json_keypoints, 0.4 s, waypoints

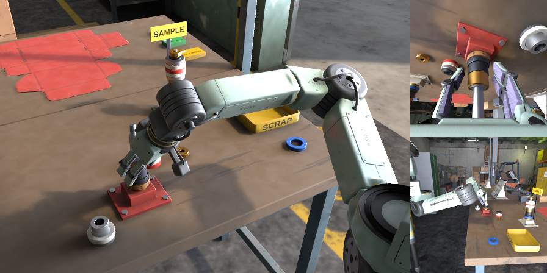R 732 39 102, 52 -5 -85, 10 100 0, 60. Camera 214 524 687, 47 -66 -58, -80 -60 2
{"arm": {"points": [669.6, 45.4, 203.8, 728.4, -0.7, 101.8, 736.3, 78.5, 101.7]}}

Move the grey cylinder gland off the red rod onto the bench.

{"arm": {"points": [675.5, 44.8, 201.6, 735.3, -1.2, 100.2, 743.2, 78.0, 100.1]}}
